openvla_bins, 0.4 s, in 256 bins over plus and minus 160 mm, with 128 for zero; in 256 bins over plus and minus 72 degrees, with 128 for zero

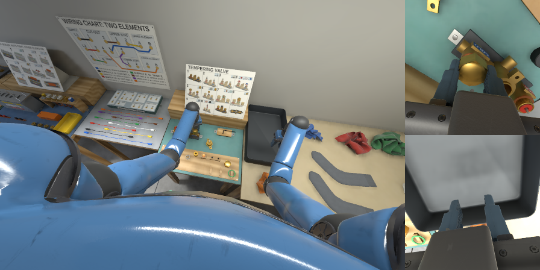R 448 59 820, 0 50 87, 98 16 -9, 36. L -55 -37 945, 0 49 87, -94 29 -16, 39. Base. Head 11 60. Camera 882, 0 -50 -87

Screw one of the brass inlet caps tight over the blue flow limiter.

128 128 128 128 128 128 97 128 128 128 128 129 130 140 128 128 128 128 128
